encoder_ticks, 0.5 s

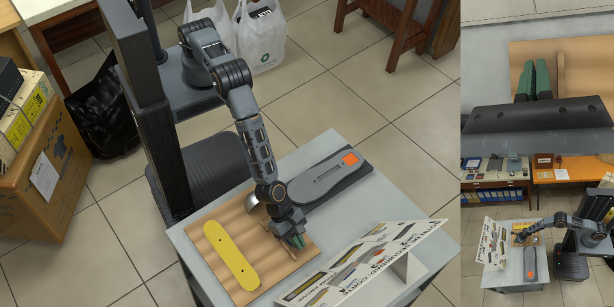R joints 93 67 68 68 12 99, 57 -683 33, 16 -64 -75, -97 -25 1, 3. Torso joints 518. Base. Camera -309 -1136 1301, 21 54 -81, 90 -43 -5
3109,2814,2825,2824,2184,3170,3,518,0,0,2048

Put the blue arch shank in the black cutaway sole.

3113,2774,2871,2850,2185,3141,35,518,0,0,2048
